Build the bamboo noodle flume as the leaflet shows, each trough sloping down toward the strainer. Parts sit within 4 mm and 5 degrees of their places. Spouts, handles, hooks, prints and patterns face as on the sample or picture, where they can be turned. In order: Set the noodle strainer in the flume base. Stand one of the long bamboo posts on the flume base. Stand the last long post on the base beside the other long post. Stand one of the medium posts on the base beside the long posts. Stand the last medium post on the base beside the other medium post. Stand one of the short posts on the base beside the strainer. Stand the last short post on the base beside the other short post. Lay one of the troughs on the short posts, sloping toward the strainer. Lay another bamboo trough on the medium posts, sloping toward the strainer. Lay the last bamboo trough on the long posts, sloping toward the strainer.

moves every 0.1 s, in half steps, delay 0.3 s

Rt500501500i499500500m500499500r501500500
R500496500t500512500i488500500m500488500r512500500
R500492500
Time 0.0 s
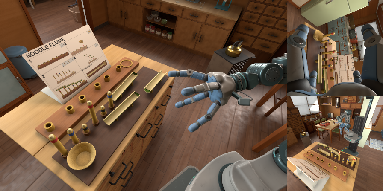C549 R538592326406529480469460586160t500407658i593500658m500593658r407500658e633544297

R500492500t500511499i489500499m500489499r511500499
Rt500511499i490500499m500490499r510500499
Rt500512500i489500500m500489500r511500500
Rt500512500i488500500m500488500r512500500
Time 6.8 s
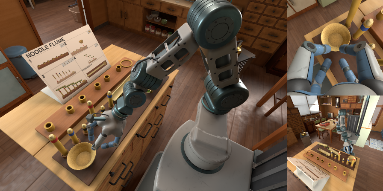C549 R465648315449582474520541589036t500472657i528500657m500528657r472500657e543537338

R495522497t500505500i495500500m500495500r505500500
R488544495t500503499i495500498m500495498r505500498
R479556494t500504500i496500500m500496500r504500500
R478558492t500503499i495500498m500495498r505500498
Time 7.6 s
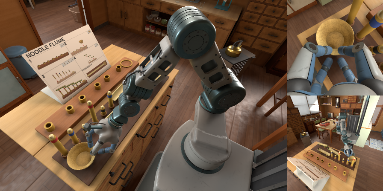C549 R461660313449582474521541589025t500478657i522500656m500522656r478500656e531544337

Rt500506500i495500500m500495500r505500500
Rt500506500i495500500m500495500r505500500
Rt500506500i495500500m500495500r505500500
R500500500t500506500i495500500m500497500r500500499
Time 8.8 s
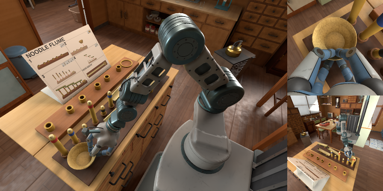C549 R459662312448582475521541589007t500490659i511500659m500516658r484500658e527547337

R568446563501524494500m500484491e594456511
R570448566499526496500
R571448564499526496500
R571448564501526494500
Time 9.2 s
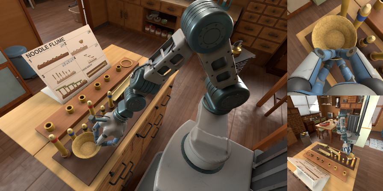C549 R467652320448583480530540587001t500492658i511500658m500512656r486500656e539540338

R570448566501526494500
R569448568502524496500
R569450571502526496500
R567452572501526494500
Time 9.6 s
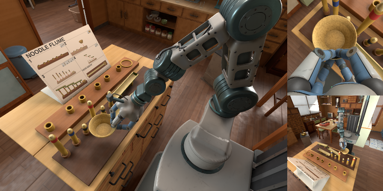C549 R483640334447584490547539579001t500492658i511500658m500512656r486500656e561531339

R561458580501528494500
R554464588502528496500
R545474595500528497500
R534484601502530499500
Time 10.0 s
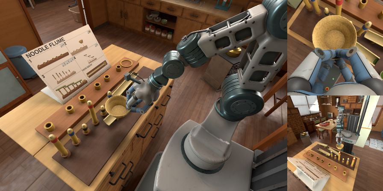C549 R497630349449586501563537569001t500492658i511500658m500512656r486500656e582527336

R522494606502528499500
R512504606502526499500
R501514608503526500500
R493522607504526502500
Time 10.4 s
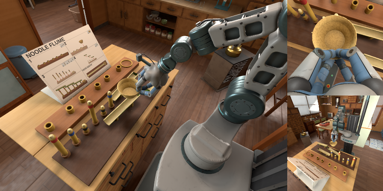C549 R506625371451587512576536554001t500492658i511500658m500512656r486500656e589527333

R484528604503524503500e453518557
R479532600503520503500e452528561
R479534600503520503500
R477534602504522505500
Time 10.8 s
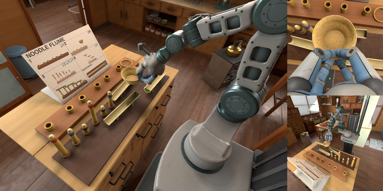C549 R506628394454586522585535539001t500492658i511500658m500512656r486500656e581528341

R475536601505522503500
R475536601505520503500
R473534600503520503500
R473534600503520503500
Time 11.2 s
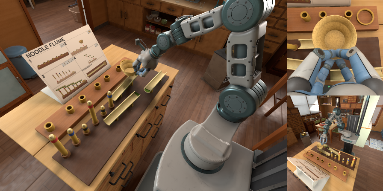C549 R502636416456585529589537526001t500492658i511500658m500512656r486500656e570534355

R472536598504520505500
R474536597504520505500
R477536594505520503500
R478536586504518502500
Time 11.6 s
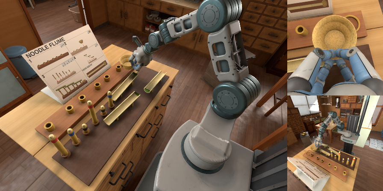C549 R497644438460584537591538513001t500492658i511500658m500512656r486500656e560542370

R483536561503514503500
R488534536503508503500
R494520515e493524511
hold
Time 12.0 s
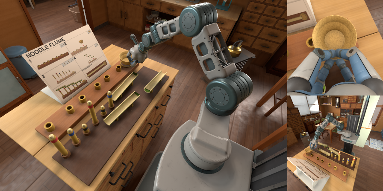C549 R492652458464583543592540501001t500492658i511500658m500512656r486500656e551553382

R499498498
hold
hold
hold
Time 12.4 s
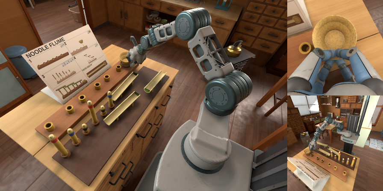C549 R492655461464582545591541499001t500492658i511500658m500512656r486500656e548558386

R502502499501500504500
R503506500504500507500
R506512501502500506500
R504516499498500504500
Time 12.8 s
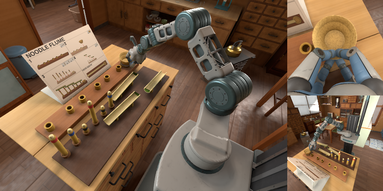C549 R491655461464582545591541499001t500492658i511500658m500512656r486500656e548558386

R502514499497500500500
R498508501493500495500
R497504503490500490500
R497500505487500487500
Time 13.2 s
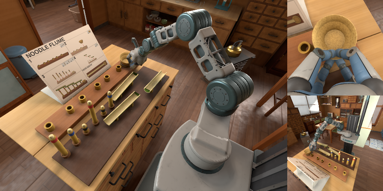C549 R492658461461580545590545499001t500492658i511500658m500512656r486500656e550559386

R498498507487500487500
R498498504490502490500
R500500503495502494500
hold
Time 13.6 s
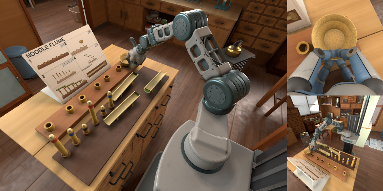C549 R491659462467587538593537496001t500492658i511500658m500512656r486500656e546561389

hold
R500494500505500503500
R499486498509500508500
R497482497513500510500
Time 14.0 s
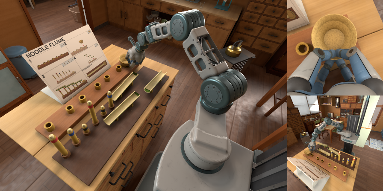C549 R491659462470588536594534494001t500492658i511500658m500512656r486500656e545561389

R497486497512500508500
R497492497
R497498497
hold
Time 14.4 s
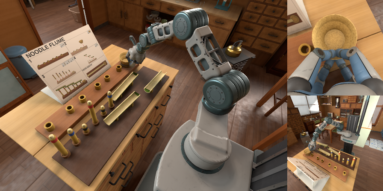C549 R491656462465584542592539497001t500492658i511500658m500512656r486500656e547559388

hold
R499506498503500503500
R497514497
R497516497498500501500
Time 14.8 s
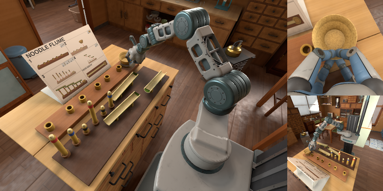C549 R491656462464583543591540498001t500492658i511500658m500512656r486500656e547558387

R499512498495500497500
R498506504490500490500
R495500507485500489500
R494500505485500489500
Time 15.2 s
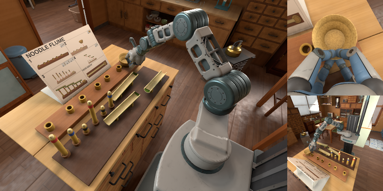C549 R490658461464583543591541498001t500492658i511500658m500512656r486500656e547559387

R495500504490500490500
R497500503493500495500
hold
hold
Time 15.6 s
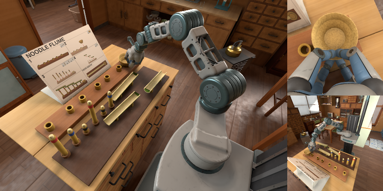C549 R490659462470589535594534494001t500492658i511500658m500512656r486500656e544561390

hold
R500494497504500499500
R503488495507500499500
R503486495508500501500
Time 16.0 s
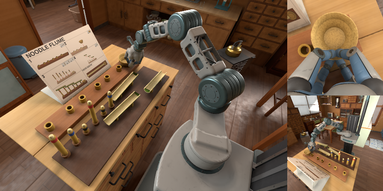C549 R490658462471590533594533493001t500492658i511500658m500512656r486500656e543561390

R503488495507500502500
R504490499
R503496500
hold
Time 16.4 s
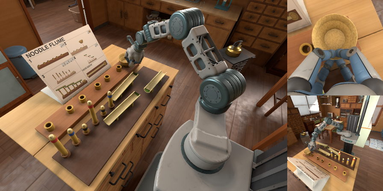C549 R490656461471588538594534495001t500492658i511500658m500512656r486500656e544559388

hold
R502502499504500505500
R504504499506500508500
R506506498506500508500e516504494
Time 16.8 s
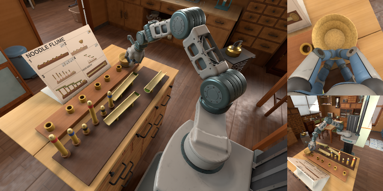C549 R490656461471588538594534495001t500492658i511500658m500512656r486500656e544558387

R504508499506500508500e516506494
R503512497503500503500
R502514499497500497500
R496510501491498492500
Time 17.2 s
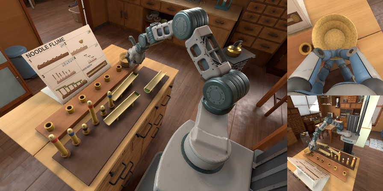C549 R491656461467585542592538496001t500492658i511500658m500512656r486500656e546558387

R494502505485500489500
R494498505484500487500t500513493
R494498505487500490500
R498500504492500494500
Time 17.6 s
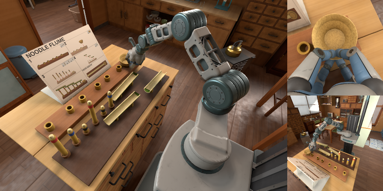C549 R491659461469587538593535496001t500492658i511500658m500512656r486500656e546560388

hold
hold
hold
R500500500t500507497i490500495m500492496r508500496
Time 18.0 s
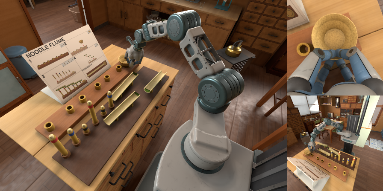C549 R490659462475592531595529493001t500492658i511500658m500512656r486500656e542562391

R500498500t500499500i501500500m500501500r499500500
Rt500498500i502500500m500502500r498500500
Rt500496500i504500500m500504500r496500500
R500498500t500486500i509500499m500510500r490500500
R500494497t500495499i501500499m500503500r497500500
R505476491t500488499i510500499m500513501r488500501
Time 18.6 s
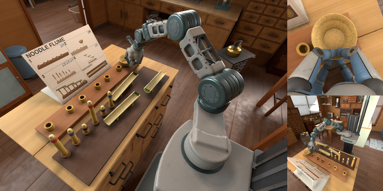C549 R490658462475592531595529493006t500490659i514500659m500514657r484500657e542562391

R509458482t500489499i511500500m500512501r489500501
R508446465499498498500i510500500m500508501r493500501
R501444448497496497500r499500500
R483454429496492495500t500499500
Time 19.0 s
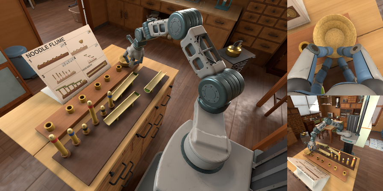C549 R491655461475592531595529493027t500478658i522500658m500524657r474500657e543560389

R468466415494488492500
R462472410492488491500e490476456
R461474408492488491500
R465474407494488492500
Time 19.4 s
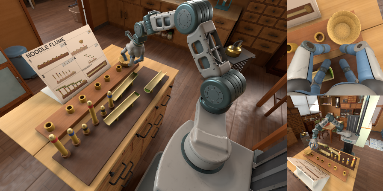C549 R490644448475593529596527497040t500470657i529500658m500529658r470500658e545550381

R461474408494488492500
R461474408492488491500
R462474410492488491500
R463474408492488491500
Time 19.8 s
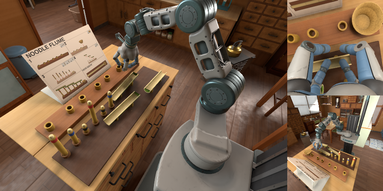C549 R482639428479595522598521505040t500471657i529500658m500529658r470500658e543544372

R463472408494488492500
R463472411494488492500
R462474410494488492500
R461476408492488491500
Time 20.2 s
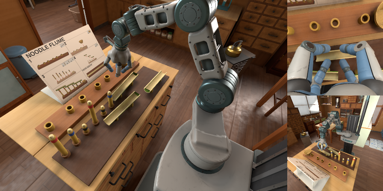C549 R474633408483597516598515512040t500471657i529500658m500529658r470500658e540539363

R461474408492488491500e477500475
R462472410494486492500
R465474410494488492500
R461474408494488492500
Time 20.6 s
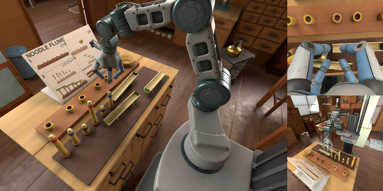C549 R465627388488599510597510521040t500471657i529500658m500529658r470500658e536536356

R461474408494488492500
R463476411494488492500
R467484419494488492500
R475498438495492494500
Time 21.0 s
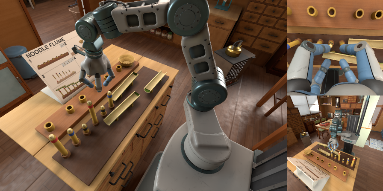C549 R457621368493600505595505529040t500471657i529500658m500529658r470500658e531536351

R485510460496494495500
R493510482
hold
hold
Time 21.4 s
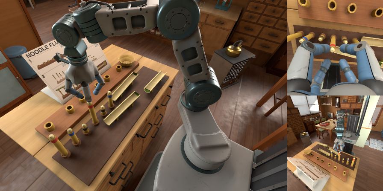C549 R451619352498600501593502536040t500471657i529500658m500529658r470500658e523536346

hold
hold
hold
hold
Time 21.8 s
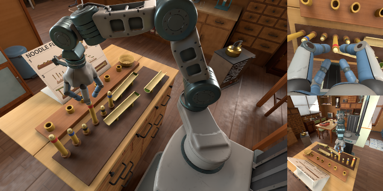C549 R451620351498600501593501537040t500471657i529500658m500529658r470500658e522537346

R500500503
hold
R500500500
hold
R500502500
R502520499
R504540499
R504556499e491516502
